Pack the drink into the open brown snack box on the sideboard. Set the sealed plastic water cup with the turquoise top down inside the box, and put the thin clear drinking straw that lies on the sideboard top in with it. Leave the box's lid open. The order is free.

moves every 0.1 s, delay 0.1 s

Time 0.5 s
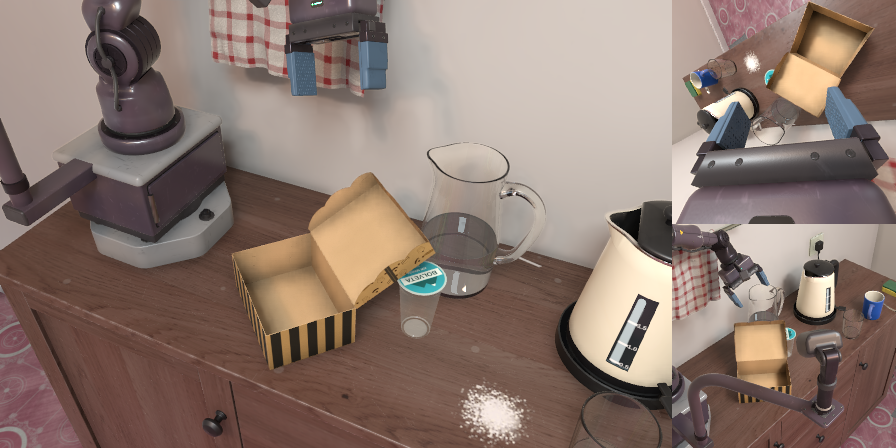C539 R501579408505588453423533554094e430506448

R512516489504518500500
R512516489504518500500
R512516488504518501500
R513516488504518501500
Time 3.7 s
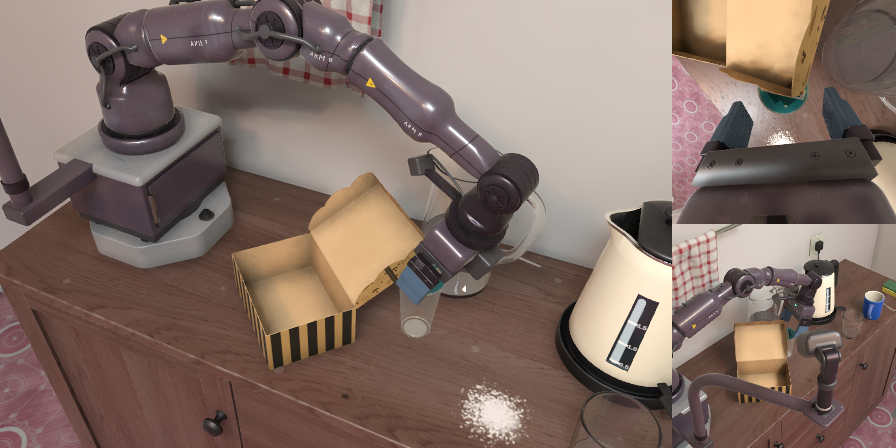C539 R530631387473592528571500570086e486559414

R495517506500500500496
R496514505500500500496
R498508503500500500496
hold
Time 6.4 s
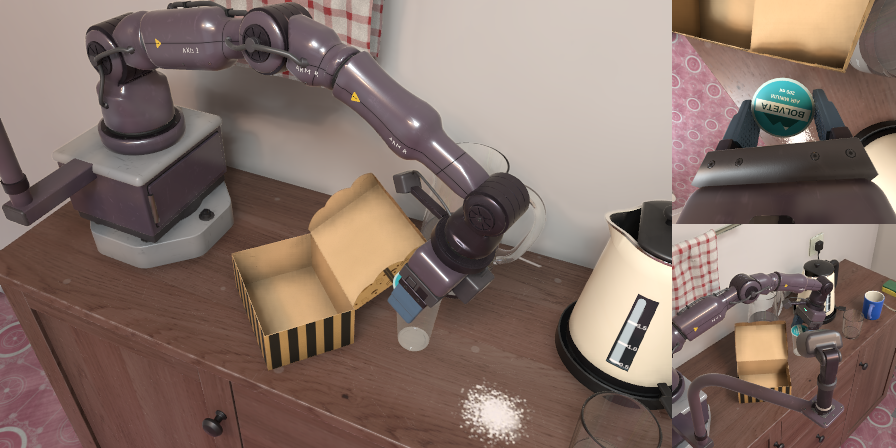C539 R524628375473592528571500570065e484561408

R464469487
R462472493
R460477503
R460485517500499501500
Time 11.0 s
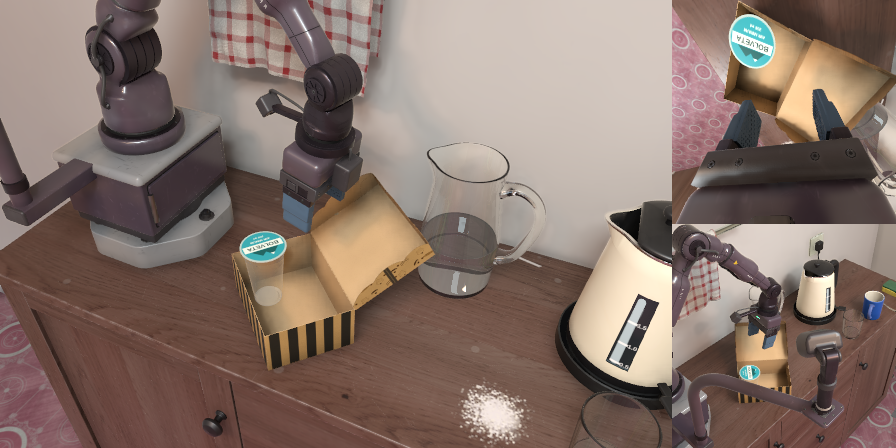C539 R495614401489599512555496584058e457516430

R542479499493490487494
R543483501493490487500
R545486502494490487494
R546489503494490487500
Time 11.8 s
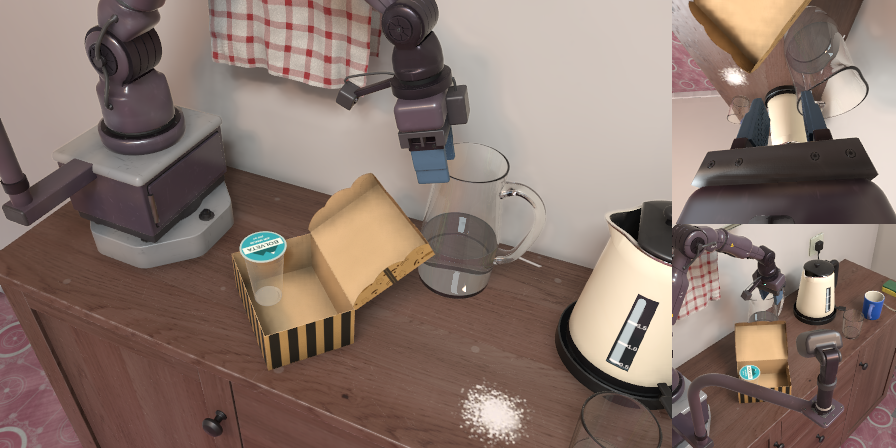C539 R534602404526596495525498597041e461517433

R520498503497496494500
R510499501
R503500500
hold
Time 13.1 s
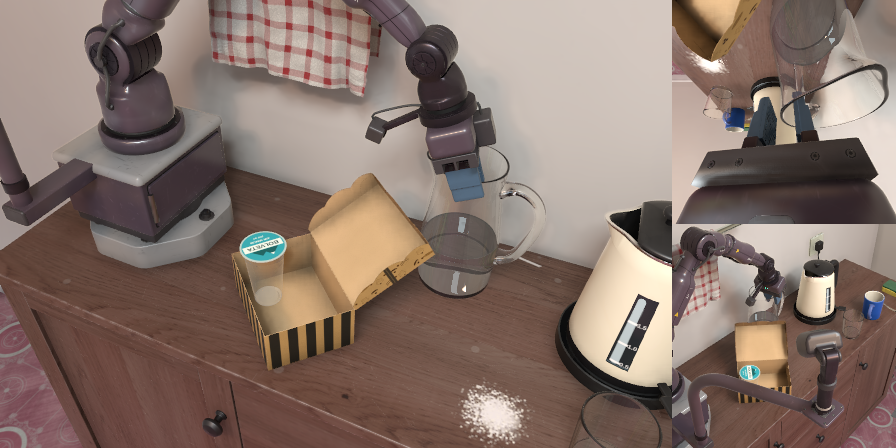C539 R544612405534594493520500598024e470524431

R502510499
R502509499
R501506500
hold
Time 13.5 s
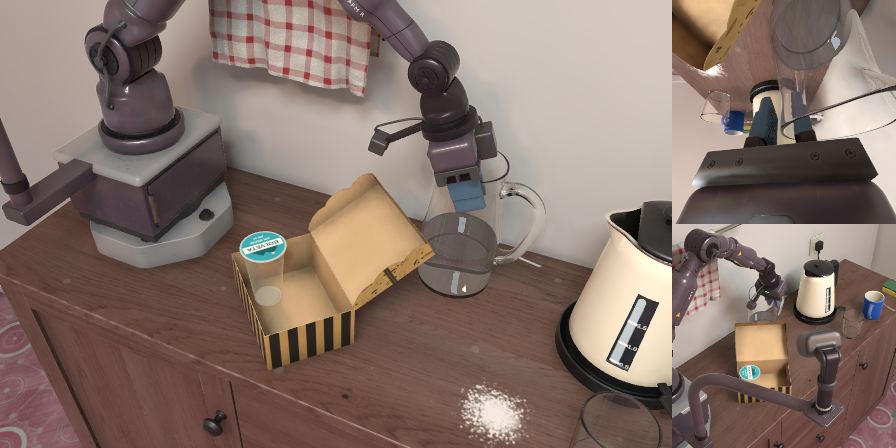C539 R544616405534594493520500598021e472526430

hold
R500500500500500500479
hold
hold
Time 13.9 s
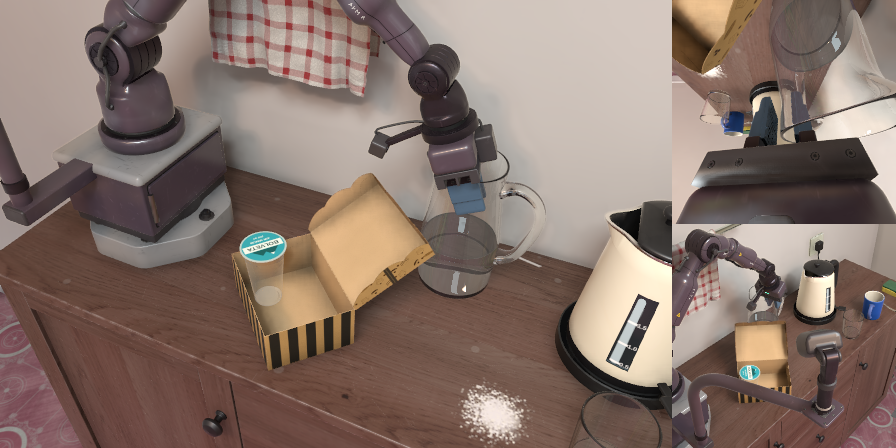C539 R545616405534594493520500598013e472526430

hold
hold
hold
R500499499
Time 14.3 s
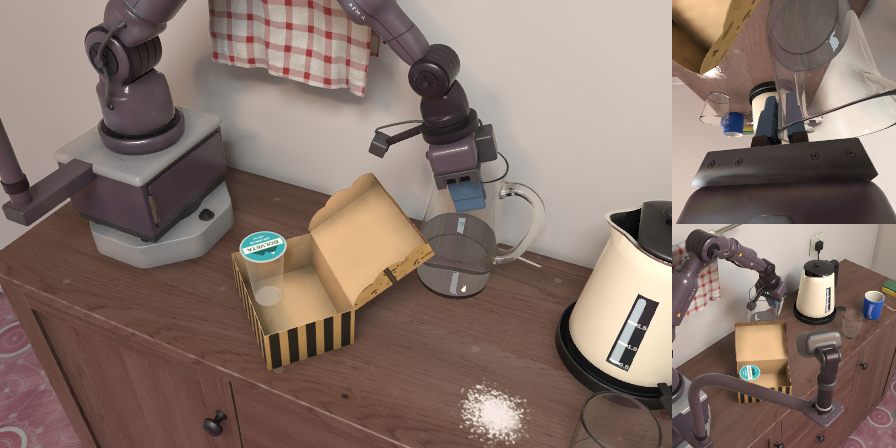C539 R545616405534594494520499598010e472526430

R499498498
R499497496
R499497495
R500497494
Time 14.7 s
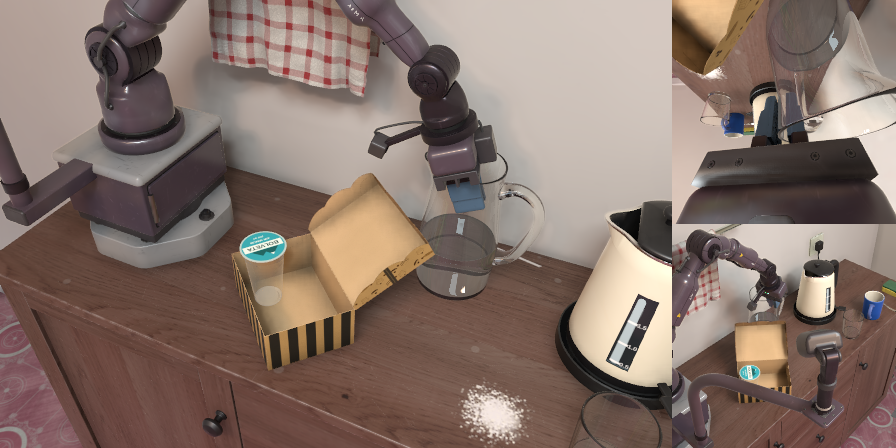C539 R544616404534594495520498598010e471526429

R499497493
R499497492
R499497492
R499497493
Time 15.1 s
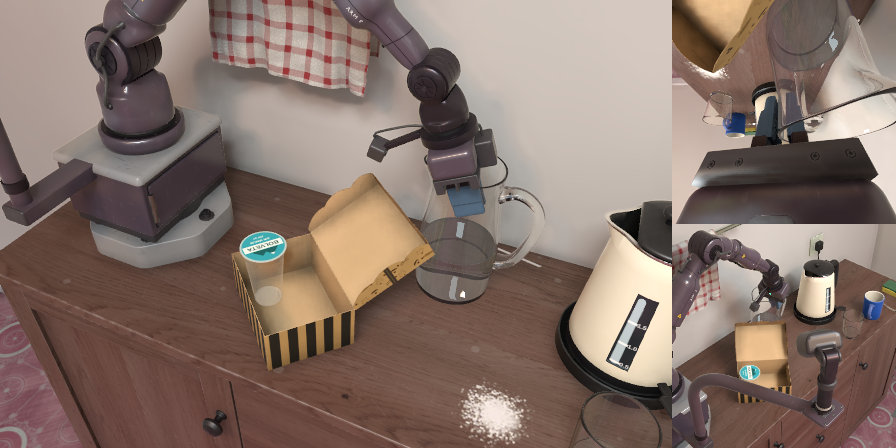C539 R544616402533594495520498598010e471526427

R499497493
R499497494
R499497494
R499498494
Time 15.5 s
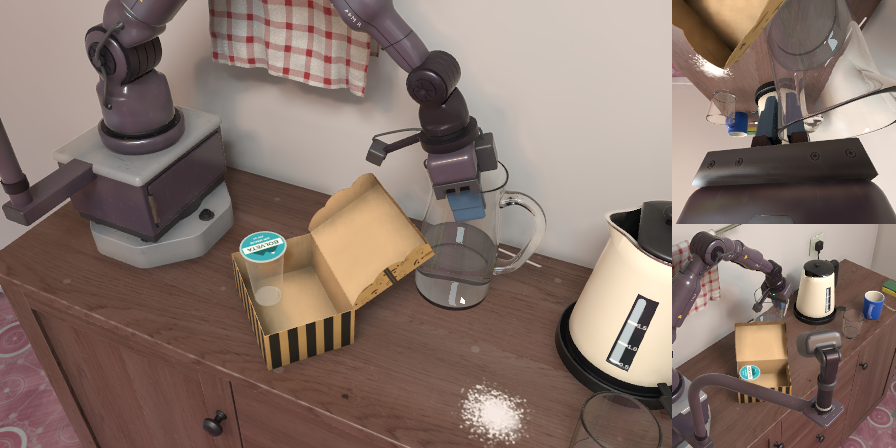C539 R543616399534594494520499598010e471526426

R499498494
R499498494
R499497493498500500500
R499497493
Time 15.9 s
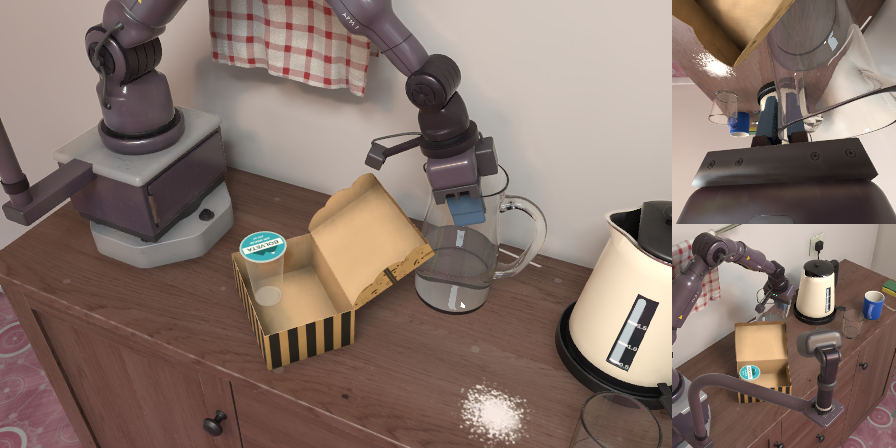C539 R543616397533594495520498598010e471527425

R499498494
R499499495
R499500497
R499500498
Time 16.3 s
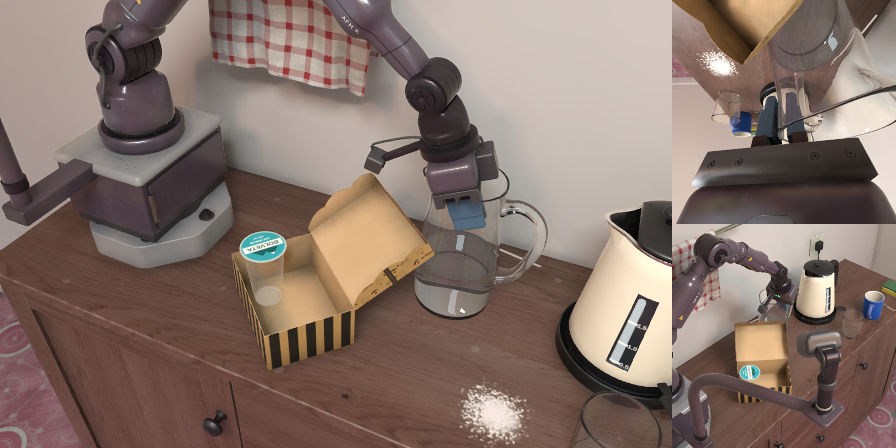C539 R542616395533594495520498598010e470527424

hold
hold
R500499499498500500518
hold
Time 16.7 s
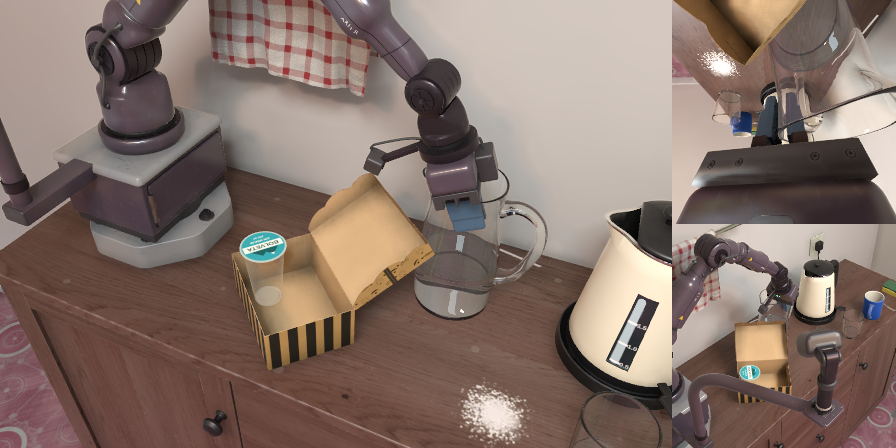C539 R542616395533594495520498598010e470527423

hold
hold
hold
R499501501
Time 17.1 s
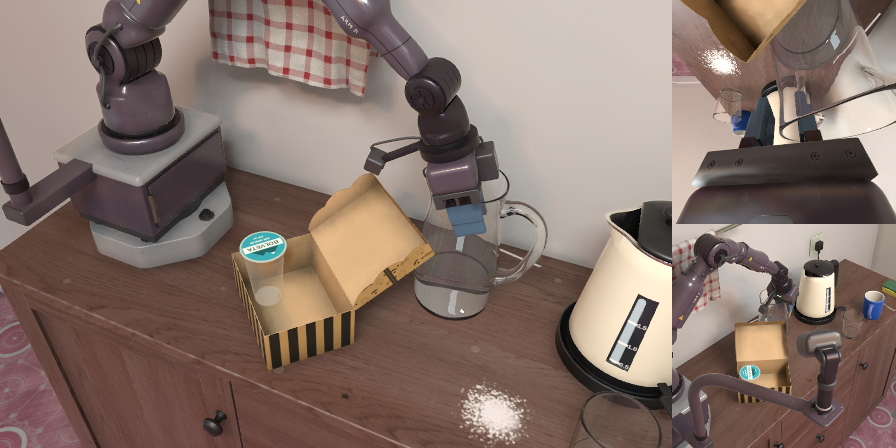C539 R543616394534594494520500598028e470527424

hold
hold
hold
R500489500
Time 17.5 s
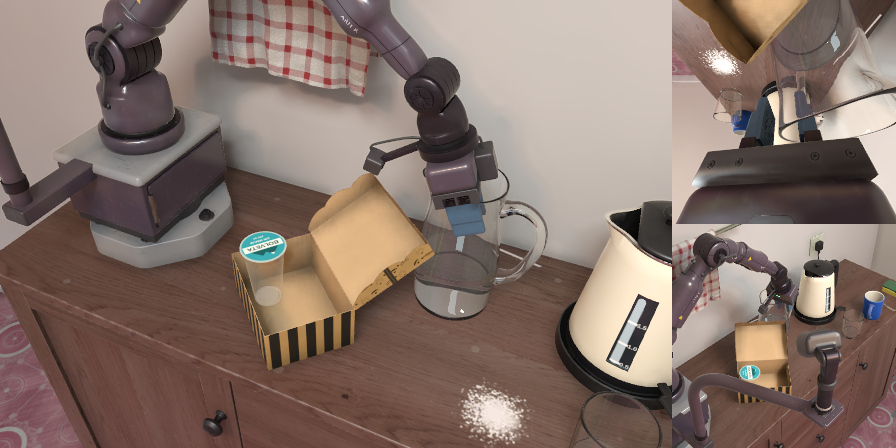C539 R542616394533594493520500598028e470527424

R501476501500500500505
R506465503500501500500e494490512
R513463506500502500511e498493514
R527475514500503500500e511504513
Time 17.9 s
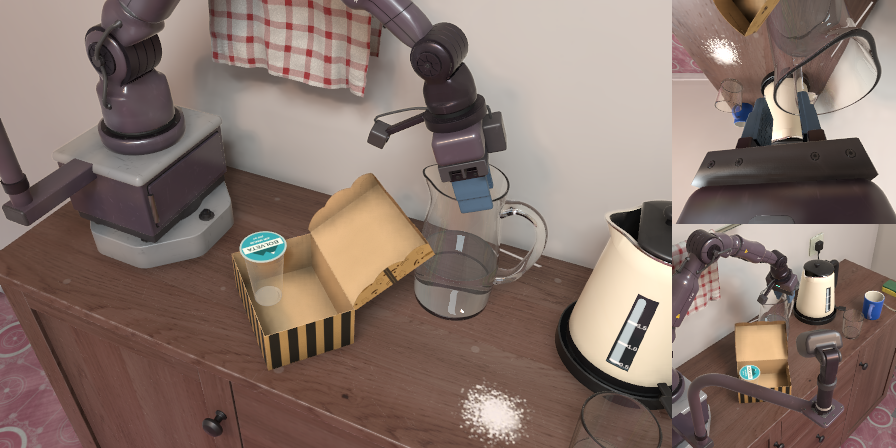C539 R545603396533594493521500598040e468523429

R540491521501505501506
R546500524501506501500
R546502524500507500507
R544509523500507500500
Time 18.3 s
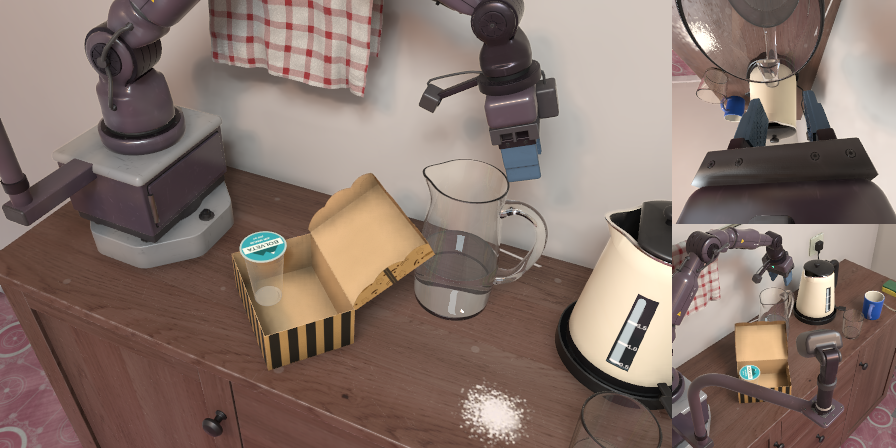C539 R564601406531594491530500595053e480533434

R540519521500507501507
R529533516500507501500
R518544510500506500504
R509549505500505499500
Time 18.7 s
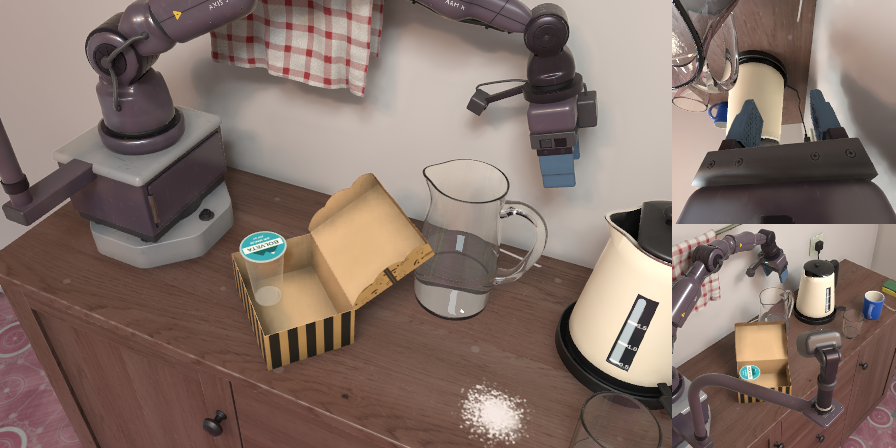C539 R577614413529595487540500592064e492550438

R504548504501504500500
R501546503
R500543503500501500500
R499542503
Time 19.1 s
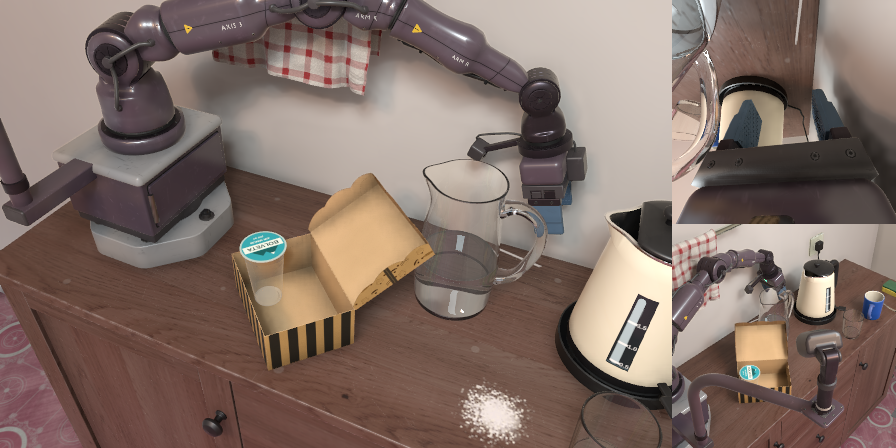C539 R578632415528595487543500590064e495559438

R499539503
R499531502
R499521501
R499511501
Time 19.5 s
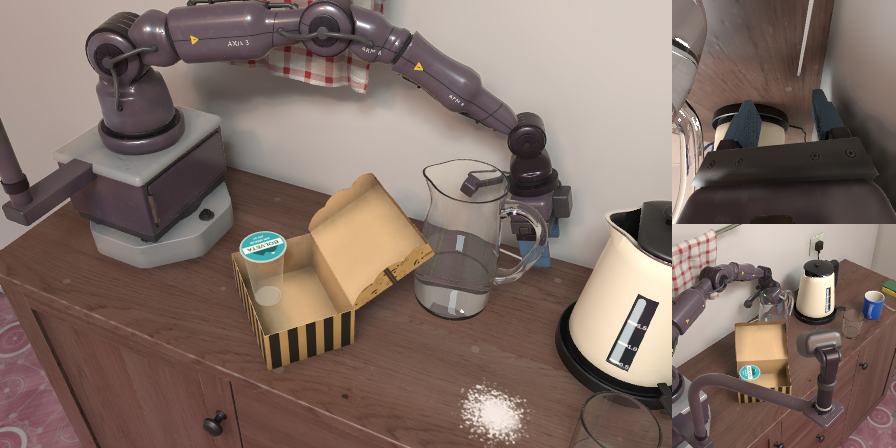C539 R577647416528595487543500590064e498568438

hold
R500500500
hold
R500501500
R499507501
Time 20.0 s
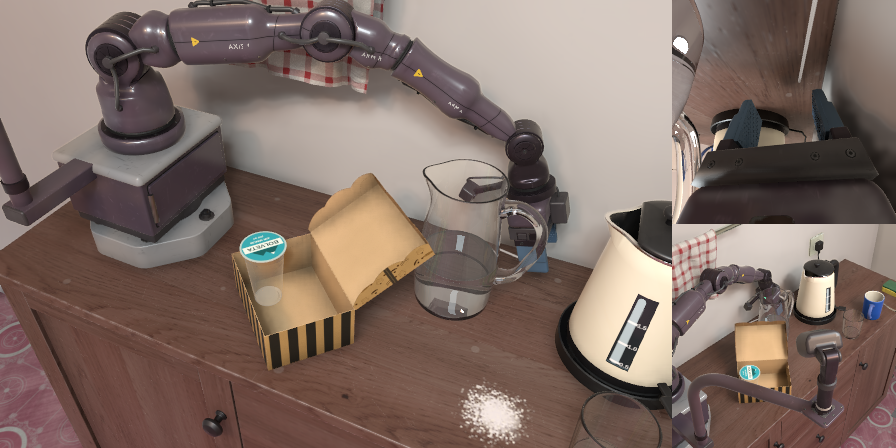C539 R577649416528595487543500590064e498570438

R499514502500500501500
R500516502
R500514501
R500512500
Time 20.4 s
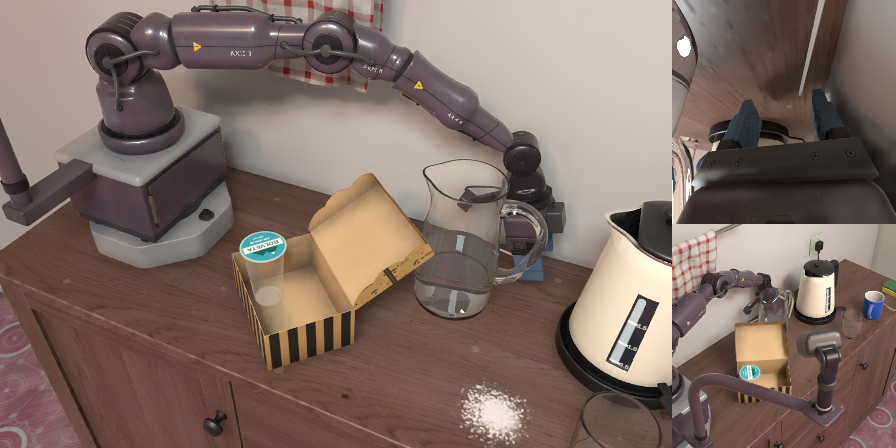C539 R577655417527595487543500590064e498575438

R500510500
R500505500501500500500
hold
hold
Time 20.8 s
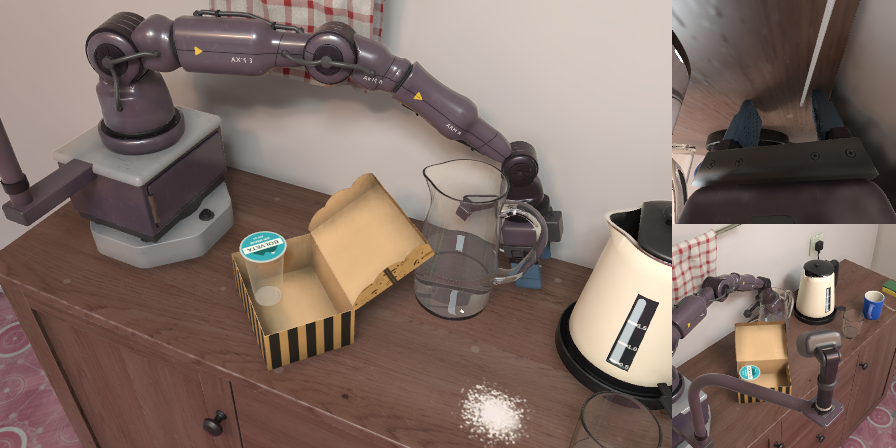C539 R577658417527595488543500590064e498578438

R500500500500500500460
R500500500500500500460
R500500500500500500460
R500500500500500500465
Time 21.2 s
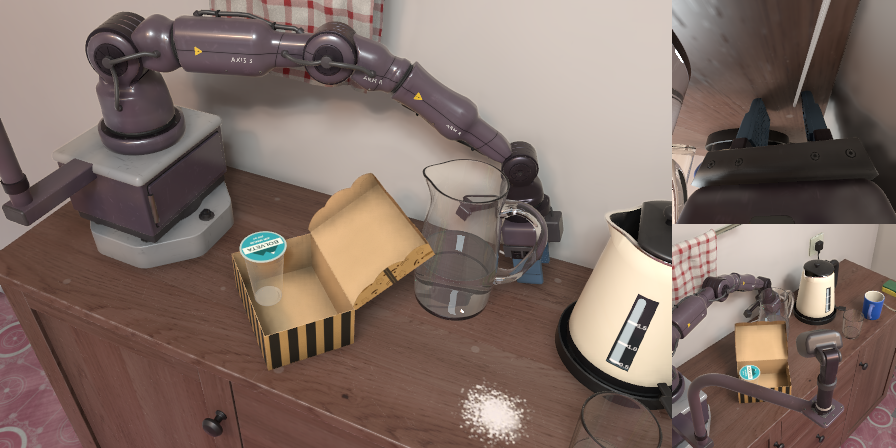C539 R577658417527596488543500590031e498578438

hold
hold
R499501500500500501497
hold
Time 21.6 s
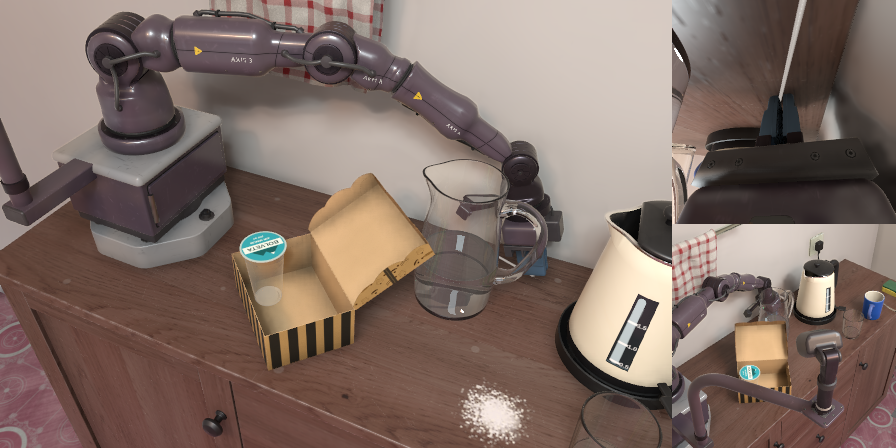C539 R577658417527596488543500590000e498577438

R500502500500500500506
hold
hold
hold
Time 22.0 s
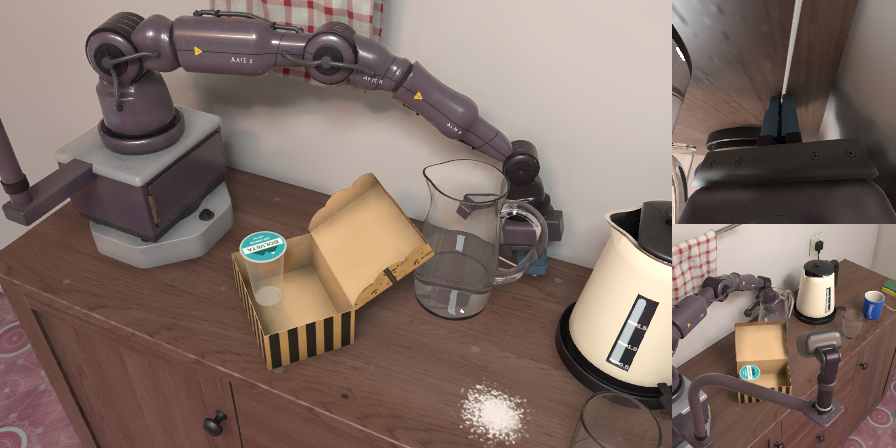C539 R577658417526596488543500590002e498578438

hold
R500499500
R500497500
R500496499500502500500
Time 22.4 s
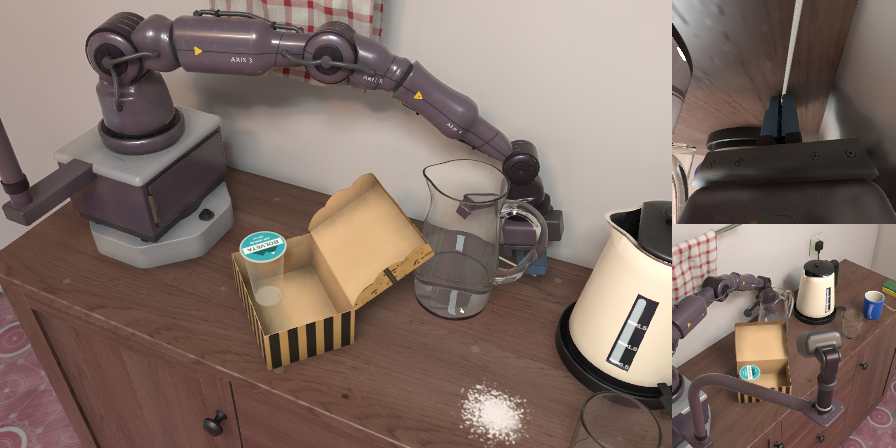C539 R577657417526596488543500590002e498577438

R500496498500505501522
R500498498500507501500
R499500498500506501500
R500501499500504500500
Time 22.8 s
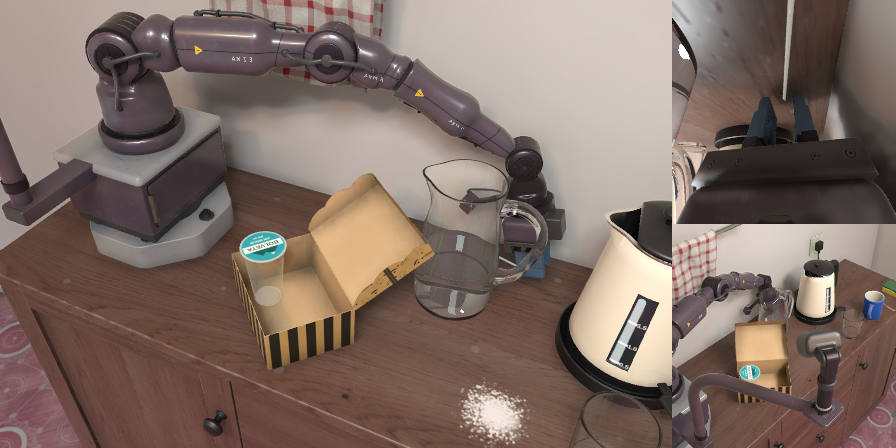C539 R577656416524596486551500586024e499578438

hold
R500500500
hold
hold
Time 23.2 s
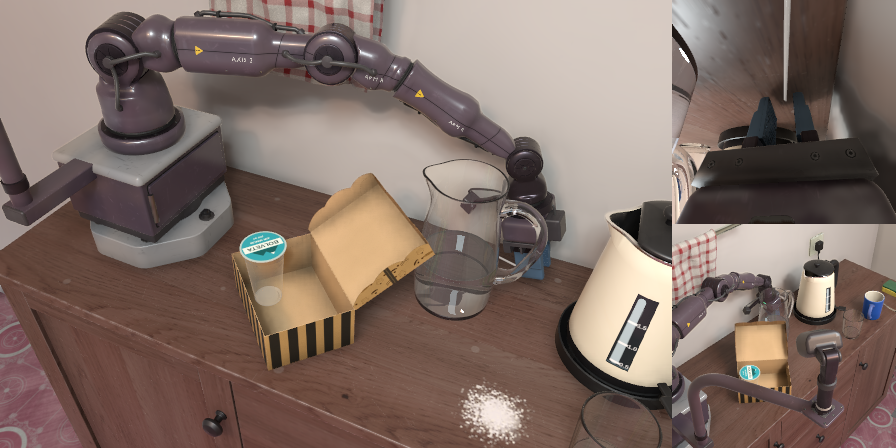C539 R577657416524596485552500585024e499578439

R500502500501500501500
R500505500
R500506500
R500504500
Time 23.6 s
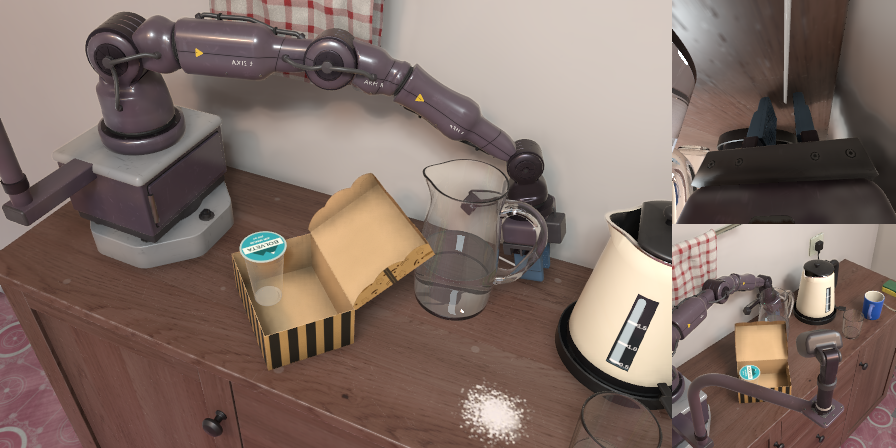C539 R577658416523596486552500585024e499580438

hold
hold
R500500499500500500482
hold
hold
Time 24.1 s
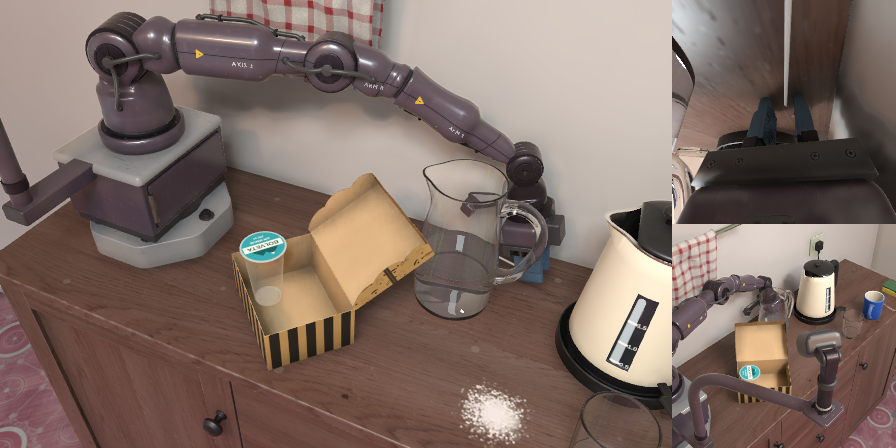C539 R577658415523596486552500585008e499581438

hold
hold
R500501501
hold
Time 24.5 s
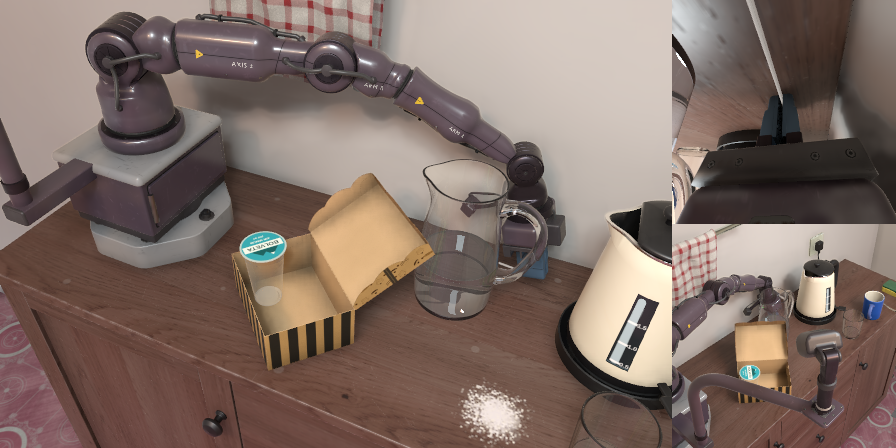C539 R577658415523596486552500585003e499581438

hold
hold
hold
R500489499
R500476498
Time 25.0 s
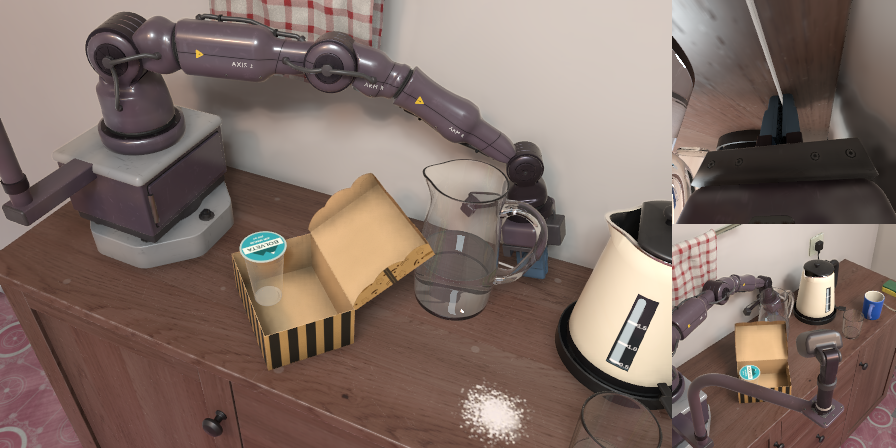C539 R576658416523596486552500585003e499579438

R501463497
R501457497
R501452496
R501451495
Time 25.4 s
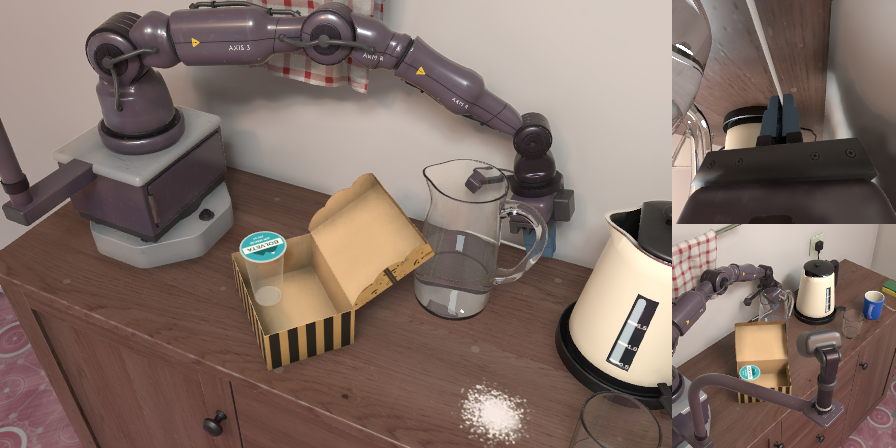C539 R577644415523596486552500585003e498569438

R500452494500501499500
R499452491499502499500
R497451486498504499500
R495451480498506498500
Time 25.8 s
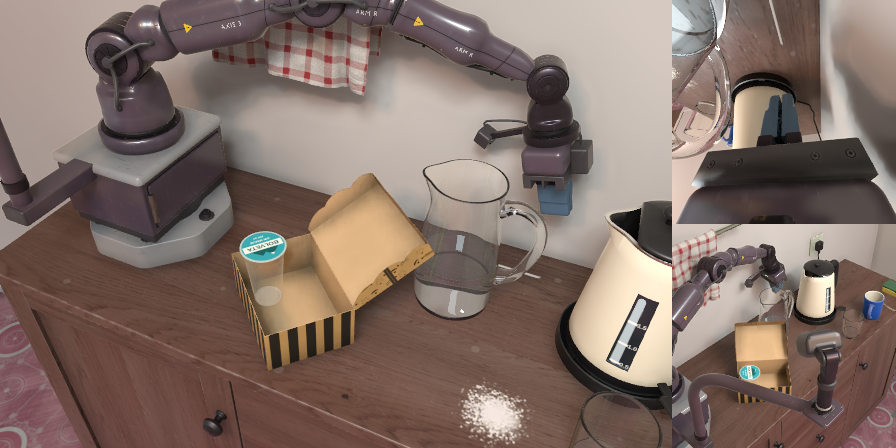C539 R577622412524596485553500585002e495557438

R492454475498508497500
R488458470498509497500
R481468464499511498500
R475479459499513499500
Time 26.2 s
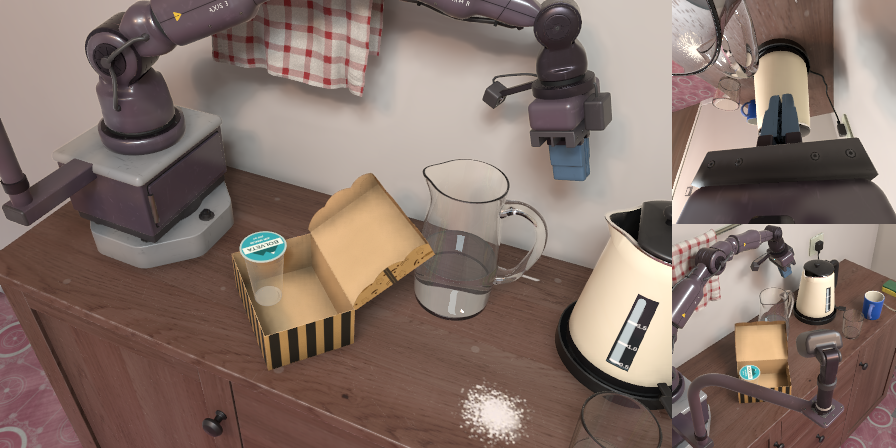C539 R572600399526594479564500577002e489545434

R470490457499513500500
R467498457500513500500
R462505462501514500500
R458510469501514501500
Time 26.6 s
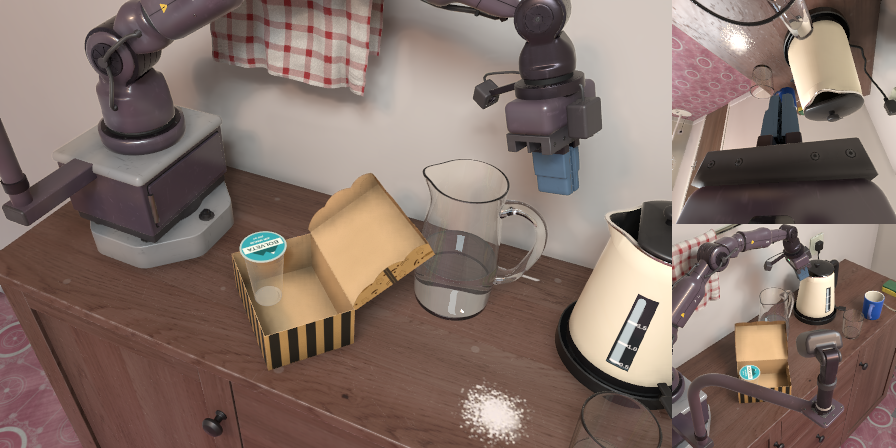C539 R561596382522594474577500564002e484540430

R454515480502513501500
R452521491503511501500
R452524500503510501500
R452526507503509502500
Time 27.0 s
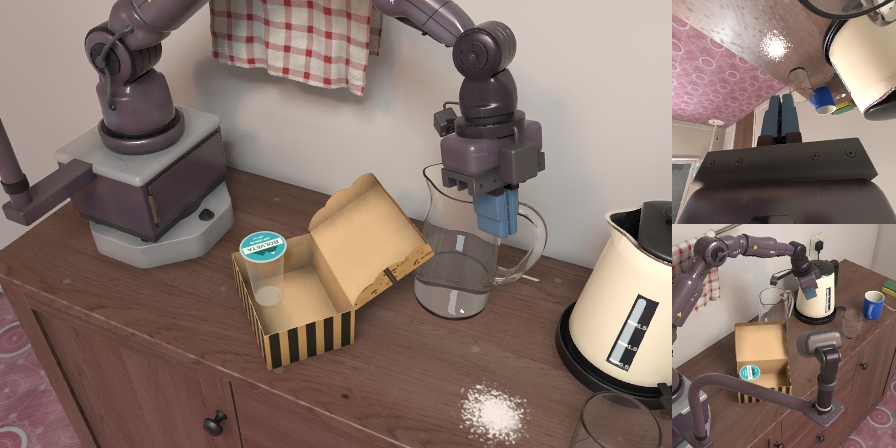C539 R539604372515595474589499547002e475529429

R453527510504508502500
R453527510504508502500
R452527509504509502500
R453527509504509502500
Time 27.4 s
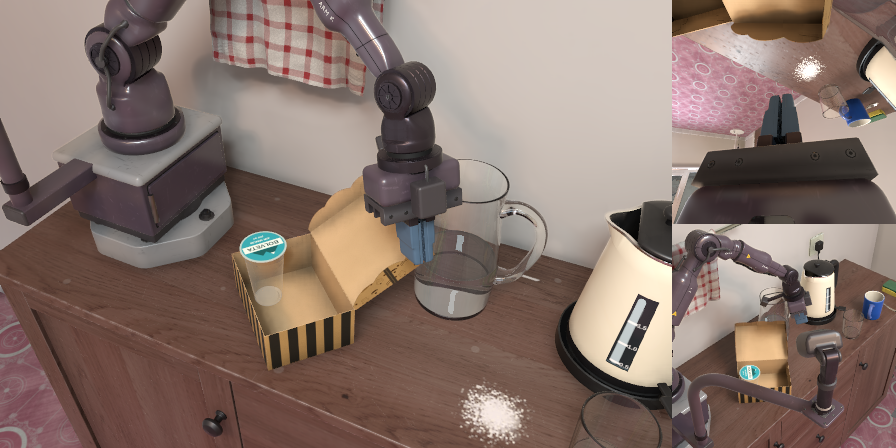C539 R520614376511597477593498536002e470525430

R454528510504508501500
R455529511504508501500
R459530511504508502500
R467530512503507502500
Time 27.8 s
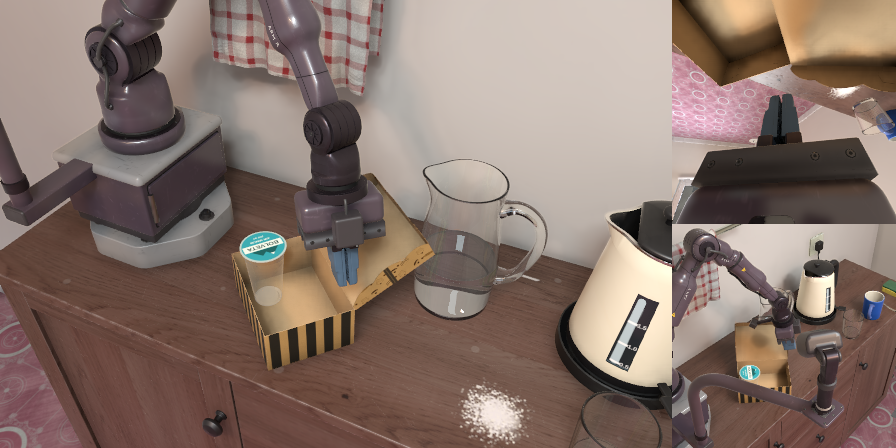C539 R497629380506598482598498522002e466523427

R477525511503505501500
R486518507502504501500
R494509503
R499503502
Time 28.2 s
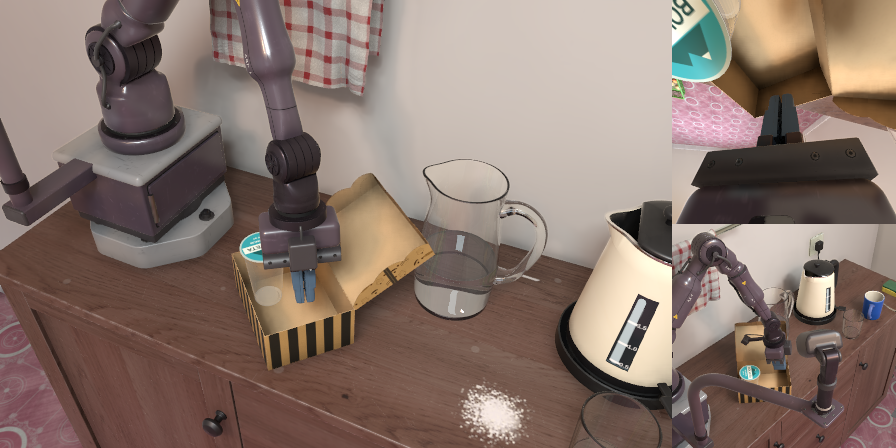C539 R488638384503599485599500515002e467525423

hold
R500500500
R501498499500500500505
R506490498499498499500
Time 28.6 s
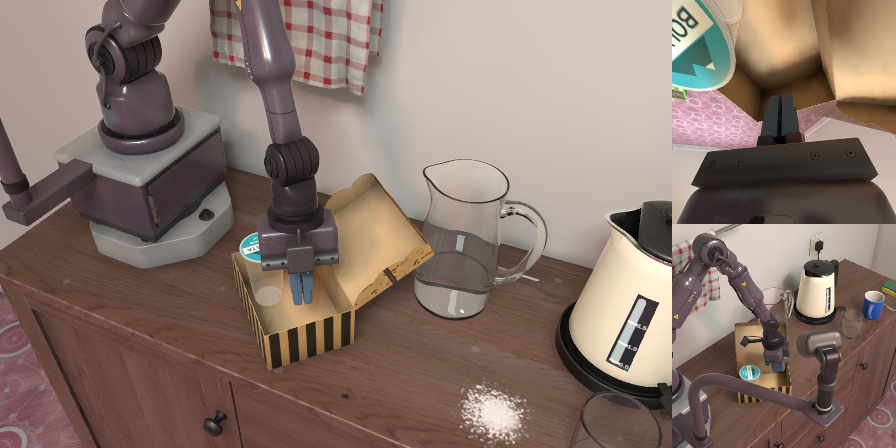C539 R488639384503599485599500515002e467525424

R512480497498495499507
R520470497497492499500
R527463497496490499500
R533462499496489499500
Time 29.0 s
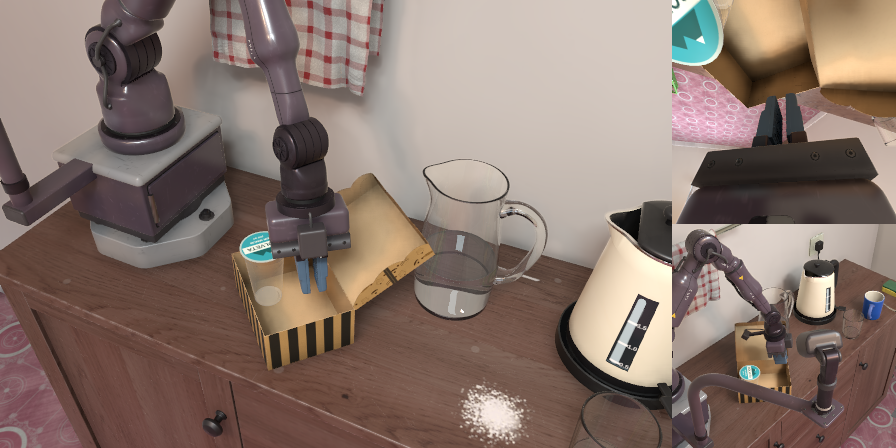C539 R493630383505598482598499522009e465522428

R537464502496488499505
R540467505496488498500
R542470507496489498503
R543472509496489498500
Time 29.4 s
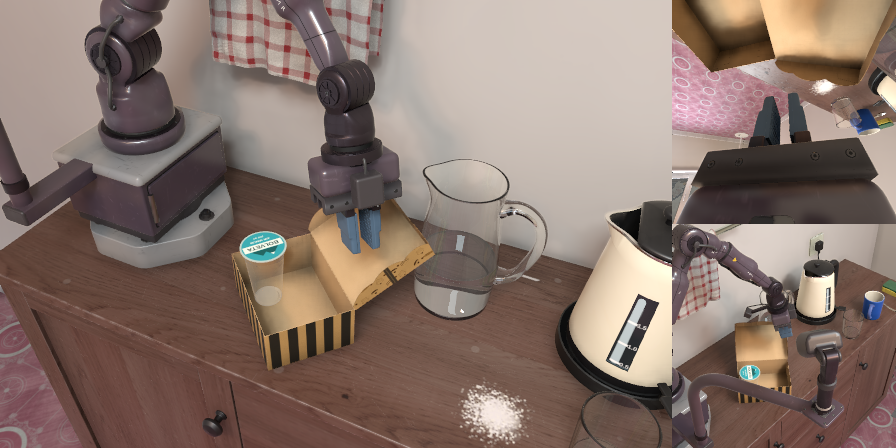C539 R509614384511597478592499539014e463518435

R544474510496488498503
R545477511497488499500
R546480512497488499500
R548486515498487499500
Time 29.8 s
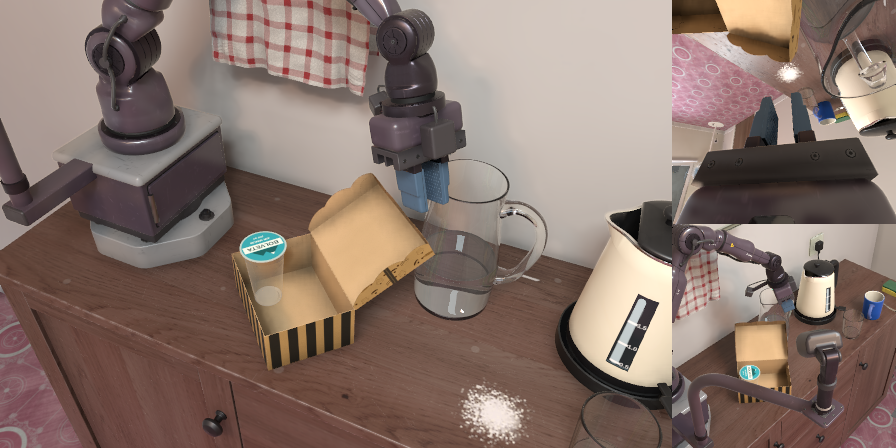C539 R531602390518595475583499556020e468520438

R548492518499486500500
R548498519500487501500
R548503521501487501500
R547506522501486501500
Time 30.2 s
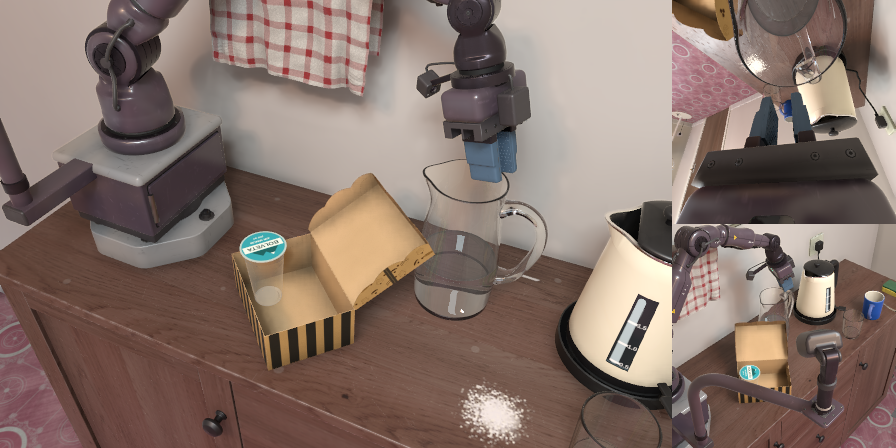C539 R550599397522595477571501570020e475527438

R546509522501487501500
R542517521502488501500
R536527520502490501500
R524538515501493500500
